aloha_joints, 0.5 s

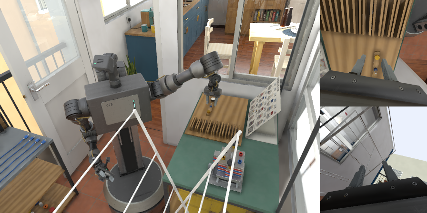R joints -33 -4 0 109 -21 47 116, 344 -173 785, 81 19 55, -31 -67 68, 50. L joints 136 32 80 128 52 18 -130, 112 618 923, 0 0 -100, -76 -65 0, 46. Torso joints 624. Base. Camera 1220 -90 1862, -77 23 -59, 33 94 -6
[2.372, 0.567, 1.400, 2.234, 0.911, 0.323, -2.262, 0.42, -0.582, -0.062, 0.001, 1.896, -0.369, 0.818, 2.020, 0.46, 0.624, 0.000, 0.000, 0.000]

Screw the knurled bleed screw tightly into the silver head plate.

[2.367, 0.797, 1.464, 2.195, 0.862, 0.151, -2.230, 0.42, -0.582, -0.063, 0.002, 1.894, -0.369, 0.820, 2.020, 0.46, 0.624, 0.000, 0.000, 0.000]
